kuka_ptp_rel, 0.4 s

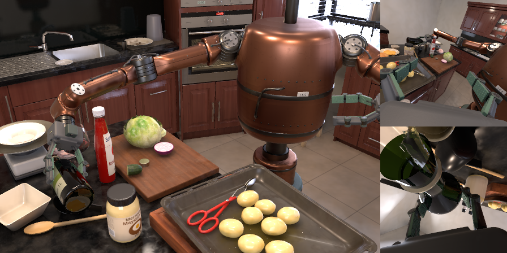R joints 47 71 -30 48 122 -50 -93, 760 -659 141, 81 34 -48, -57 65 -50, 83. L joints 43 52 -12 104 134 -72 132, 531 95 311, -15 -98 -16, -99 15 3, 138. Torso joints 460. Camera 1575 -157 766, -88 -15 -46, -16 99 -1

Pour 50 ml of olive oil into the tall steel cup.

R: GRIP(59.6)
